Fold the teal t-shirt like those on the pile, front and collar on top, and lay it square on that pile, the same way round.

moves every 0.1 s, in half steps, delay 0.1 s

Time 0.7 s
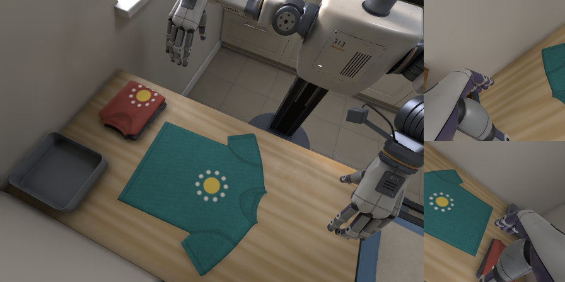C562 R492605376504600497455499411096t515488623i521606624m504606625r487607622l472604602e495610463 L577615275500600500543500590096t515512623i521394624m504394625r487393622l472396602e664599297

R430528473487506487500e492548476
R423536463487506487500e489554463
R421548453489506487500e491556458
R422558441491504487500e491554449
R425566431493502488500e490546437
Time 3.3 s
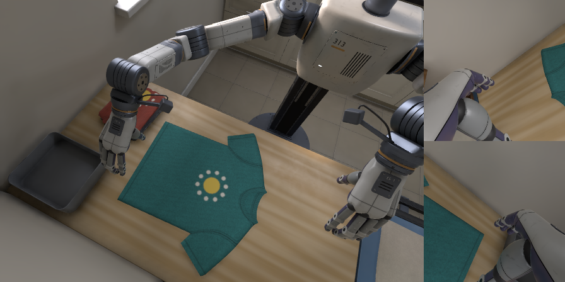C562 R452643313500600500461500408089t515495624i521598626m504600625r488600622l472600605e492623406 L574616275500600500543500590089t515506624i521402626m504400625r488400622l472400605e661600298

R495516492t500511500i500489500m500488500r500488500l501489503 L446536496t500488500i500511500m500512500r500512500l501511503
R495520492t500513500i500488500m500488500r500488500l501489502 L442542496t500487500i500512500m500512500r500512500l501511502
R495522492t500513500i500488500m500488500r500488500l500488501 L442546498t500487500i500512500m500512500r500512500l500512501
R495520492t500505500i500496500m500495500r500495500l500492499 L444544498t500495500i500504500m500505500r500505500l500508499
R495522492t500503500i500496500m500495500r500495500l499497499 L446548496498498500500t500496500i500504500m500505500r500505500l499503499
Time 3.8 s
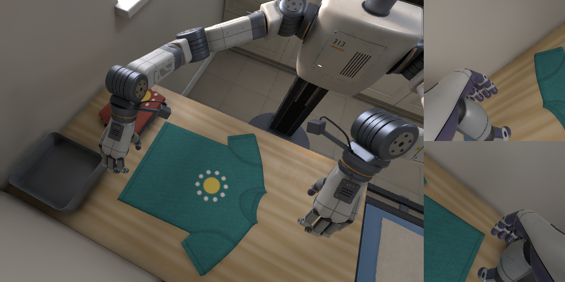C562 R451648312500600500462500408053t515513624i521580625m504582625r488582622l473582609e493625404 L560626274500600501543499591053t515487624i521420625m504418625r488418622l473418609e649604300

R495524492t500499500i500499500m500499500l500499500 L450550495t500501500i500501500m500501500r500503500l500501500
R495526492t500508499i500495499m500498499r500497500 L452552497t500493499i500505499m500502499
R495526492t500503500i500498500m500498500 L456552497500498502500t500498500i500502500m500502500
R496526494t500509499i500495499m500497499 L460552495t500490499i500505499m500503499e467518512
R495526492t500498500i500501500m500499500 L462554495t500501500i500499500m500499500e467518512
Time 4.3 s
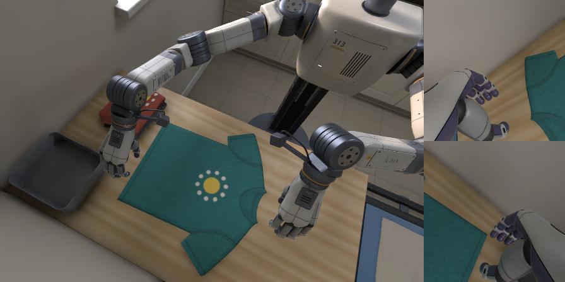C562 R450654310500600500461500408045t515518624i521576625m504578625r488578622l473580609e494627402 L548639273500600500541500591045t515483624i521424625m504422625r488422622l473420609e638609304

R495526492i500501500 L466554494498498500500i500499500m500501500e471522516
R495532492 L468558496m500500501e469526516
R495528492 L468558496500498500500e469514516
R496534496e504510496 L472562496e473510514
R496534494e504506498 L476560494e475514518
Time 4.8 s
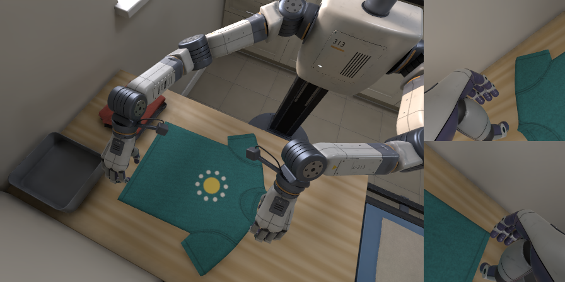C562 R449662308500600500461500408046t515516624i521577625m504578625r488578622l473580609e495630401 L539654272500600500540500592045t515483624i521423625m504423626r488422622l473420609e631614308

R496534494 L478562493e475520516
R498536494 L482562495500498500500
R496530494 L484554497
R496524496 L488542497
R498516498 L494530498
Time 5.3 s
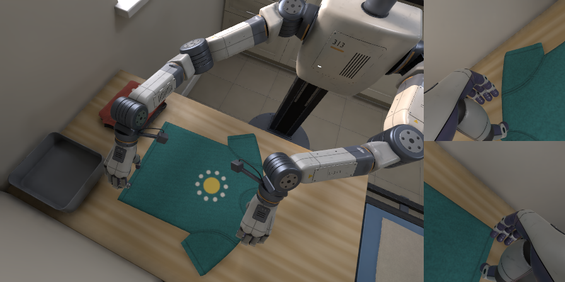C562 R447670306500600500461500408046t515516624i521577625m504578625r488578622l473580609e496632399 L534669271501600500539499592046t515483624i521423625m504423626r488422622l473420609e625620312

R500508500 L498516498
hold
R500500500 L500500500
hold
hold
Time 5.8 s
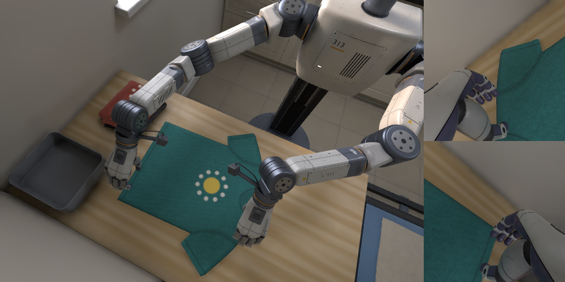C562 R447672306500600500461500408046t515516624i521577625m504578625r488578622l473580609e497633399 L533672270500600500539500592046t515483624i521423625m504423626r488422622l473420609e624621313

R500504500 L500502500
R500506500 L500506500498498502500
R500512500 L500512500
R500516500498500502500 L500516500
R500520500 L500520500
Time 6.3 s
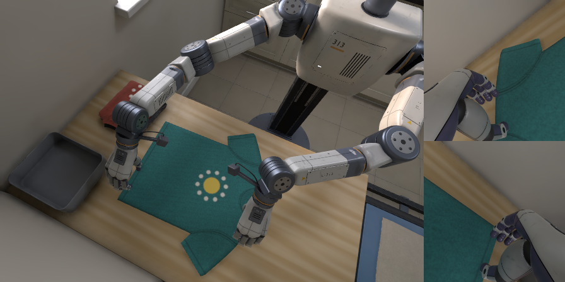C562 R447674306500600499462499408046t515516624i521577625m504578625r488578622l473580609e497634399 L533674270499600499538501592046t515483624i521423625m504423626r488422622l473420609e625622313

R500522502 L500522502498502500500
R500522502498500500500 L500522502
R502522500 L500522500498500500500
R500520502 L500522500
R500518500 L500518502498500502500
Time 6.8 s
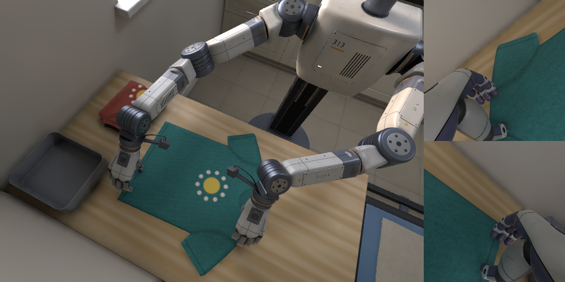C562 R447679307499600498461498408046t515516624i521577625m504578625r488578622l473580609e497636400 L533679271499600498539502592046t515483624i521423625m504423626r488422622l473420609e625624313

R500514500498500500500 L500512500
R502510500 L500508500498500500500
L500506500
R500506500
Rt500500501 Lt499501501
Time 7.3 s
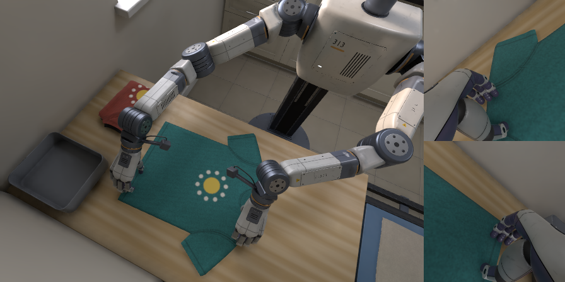C562 R447681307499600497461497408046t515516624i521577625m504578625r488578622l473580609e497637401 L533681271499600497539503592045t515483624i521423625m504423626r488422622l473420609e625626313

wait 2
Rt501505500i500496500m500496500r500495500l500495500 Lt500495500i500504500m500505500r500505500l500505500
hold
Ri500496501r500495500l500495500 Li500504500m500506500r500505500l500505500
Rt500505500i500496500m500496500r500495500l500495500 Lt500495500i500504500m500506500r500505500l500505500
Ri500495500m500496501r500495500l500495500 Li500504500m500506500r500505500l500505500
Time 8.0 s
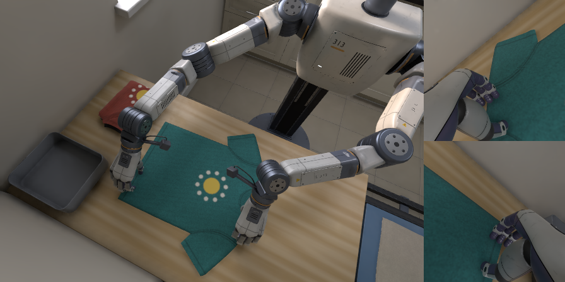C562 R448681307499600497461497408039t515519624i521573626m504574625r488573622l473575609e497637401 L533681271499600497539503592038t515480624i521427625m504428626r488427622l473425609e625626313

Rt500505500i500494500r500495500l500495500 Lt500495500i500504500m500506500r500505500l500505500
Rt500505500i500495500m500496500r500495500l500495500 Lt500495500i500504501m500506500r500505500l500505500
Rt500506500i500495500m500494500r500495500l500495500 Lt500495500i500504501m500506500r500505500l500505500
Ri500494500r500495500l500495500 Lt500494500i500505500m500506500r500505500l500505500
Rt500506500i500494500m500495500r500495500l500495500 Lt500494500i500507500m500506500r500505500l500505500
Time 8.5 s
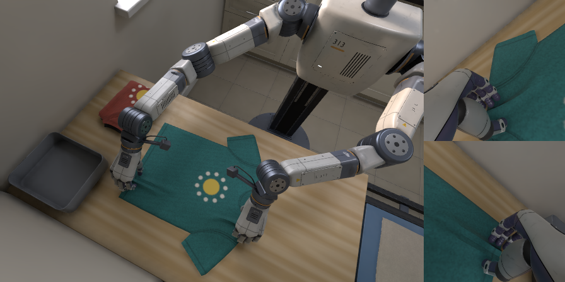C562 R448681307499600497461497408027t515524625i521565626m504567626r488565622l472567609e497637401 L533681271499600497539503592025t515476625i521433626m504438626r488435622l472433609e625626313

Rt500506500i500494500m500494500r500495500l500495500 Lt500494499i500508499m500506499r500505500l500505500
Rt500506500i500494500m500494500r500494500l500495500 Lt500494500m500506500r500505500l500505500
Rt500506500i500494500m500495500r500494500l500495500 Lt500494500i500507500m500506500r500505500l500505500
Rt500507500i500494500m500494500r500494500l500495500 Li500505500m500505500r500505500l500505500
Rt500507499i500493499m500494499r500494500l500495500 Lt500494500i500505500m500506500r500505500l500505500
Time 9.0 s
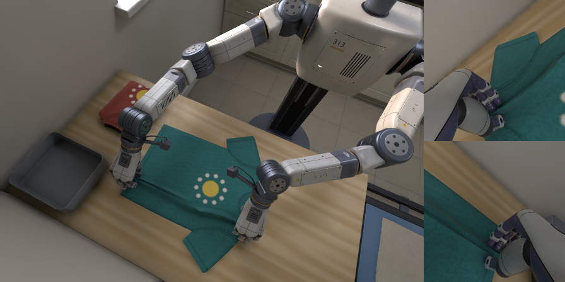C562 R448681307499600497461497408013t515530625i521557626m504560626r488558622l472560609e497637401 L533681271499600497539503592011t515469625i521442625m504445626r488442622l472440609e625626313

Rt500508499i500493499m500494499r500494500l500495500 Lt500493499i500507499m500506499r500506500l500505500
Rt500508499i500493499m500494500r500494500l500495500 Lt500492499r500506500l500505500
Rr500494500l500495500 Lt500492499i500506499m500504499r500506500l501505500
Rt500502499i500494498m500495500l500495500 Lt500497499i500506498r500505500l501505500
R498508500t500505499i500496499m500498499 Lt501485495i499507497m500505497
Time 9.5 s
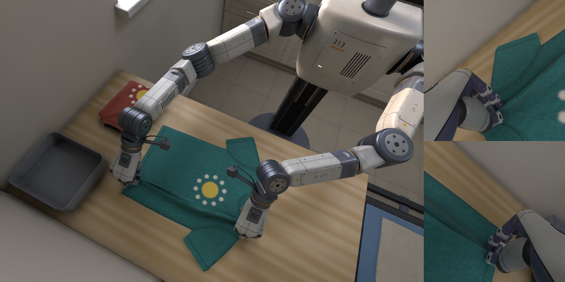C562 R448681307499600497461497408001t515535626i521551626m504552626r487548622l472552609e497637401 L533681271499600497539503592001t515465626i521448626m504450626r488451622l472448609e625626313

Rt501517495i499491497m500496498 Lt503473489i498513494m501509495
Rt503529489i498486494m500494496 Lt504464483i498517492m501511494
Rt504537483i497482491m501492495 Lt504465484
Ri497481491m501491495
hold
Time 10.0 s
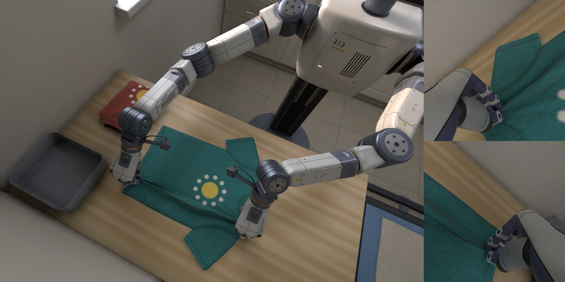C562 R448681307499600497462497408000t514538625i523550626m504551625r488546622l472549609e497637401 L533681271499600497539503592000t515464625i520449625m502451626r488453622l473451609e625626313

hold
R498502500 L500500498
R498496500 L500496498
R498488500500500502500 L500486498498500502500
R498478502498500502500 L500478500
R500470502496500502500 L502468500496500502500
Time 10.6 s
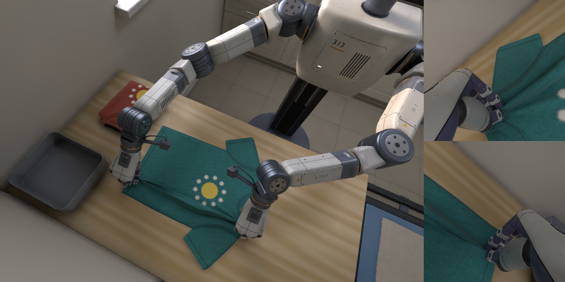C562 R447679306499600497462497408000t514538625i521551626m504551625r488546622l472549609e497637402 L533679271498600496539504592000t515463625i521449626m502452626r488453622l473451609e626625312

R500466502 L504466500
R500464500496500500500 L502464498496500500500e506476494
R500464500496500500500 L502466500
R500464500496500502500 L502464500498500500500
R500464502 L502464500498500502500
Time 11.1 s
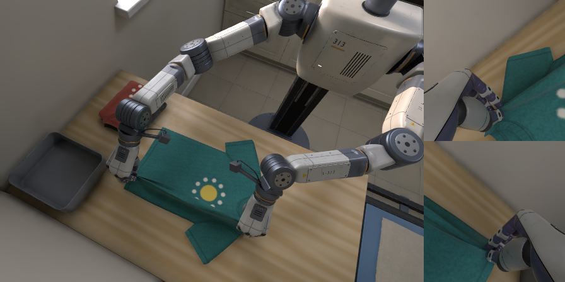C562 R447671307498600494462494408000t514538625i521551626m504551625r488546622l472549609e496634403 L534671270497600494539507592000t515463625i521448626m502452626r488453622l473451609e627621311

R500464500496500500500 L502466500496500502500
R500466500496500500500 L502468500
R500470500 L502468500498500500500
R500472502498500502500 L502472500498500500500
R500478500 L502480500
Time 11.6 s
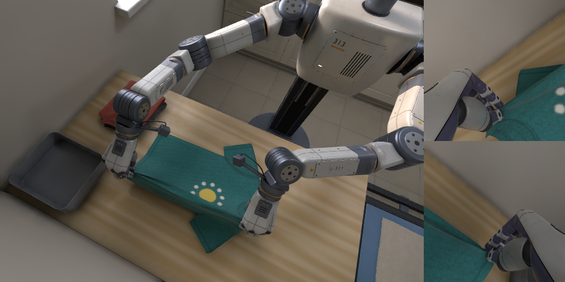C562 R448662307497600492462491408000t514538625i521551626m504551625r488546622l472549609e495632405 L534662270496600491539509592000t515463625i521448626m502452626r488453622l473451609e629617309

R500486500 L500484500498500500500
R498494500
hold
hold
R500500500
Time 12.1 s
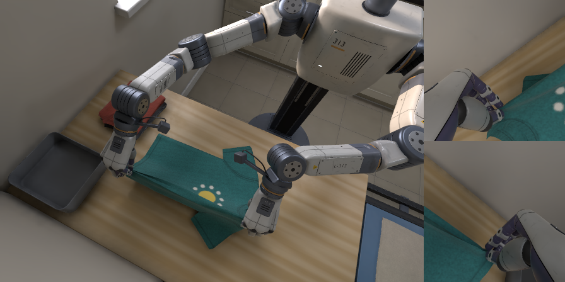C562 R447659307496599491462490408000t514538625i521551626m504551625r488546622l472549609e494631405 L534659270496599490539511592000t515463625i521448626m502452626r488453622l473451609e629616309

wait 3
R502494496498500500500 L502494498498500500500
R501486492496498500500 L504484496496498502500
R503474488494498502500 L505474492494498502500
R503466484492498503500 L507466489494496502500
R505456480490496505500 L509458487492496503500e510474493
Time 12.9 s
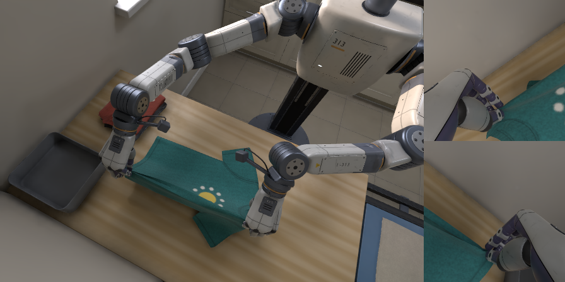C562 R448656305495599488463487408000t514538625i521551626m504551625r488546622l472549609e494630404 L535656269495599487538514592000t515463625i521448626m502452626r488453622l473451609e630615309

R507452478490496505500 L511452487490496505500
R508452475490496505500e499482490 L513452487488496505500
R508452475488496503500 L513452487490496503500
R506452476488496503500 L513454485490496503500
R506452476488496505500 L511452485490496505500
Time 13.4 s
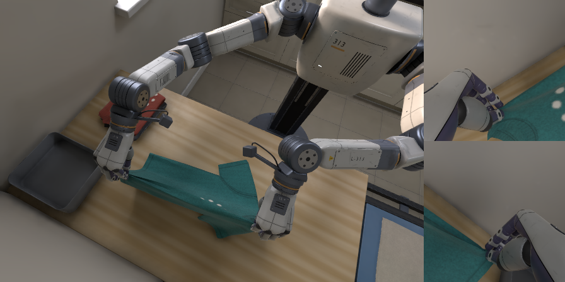C562 R450642298493597477467476409000t514539625i521551626m504551625r488546622l472549609e495626401 L538642265492597478533524591000t515463625i521448626m502452626r488453622l473451609e633608307

R508454475490496505500 L511454487488496505500
R510454473490496505500 L513454487488496503500
R510454473490496505500 L515454487490496503500
R510454475488496505500 L515454485490496503500e516472497
R510454475488496503500 L515456485490496503500
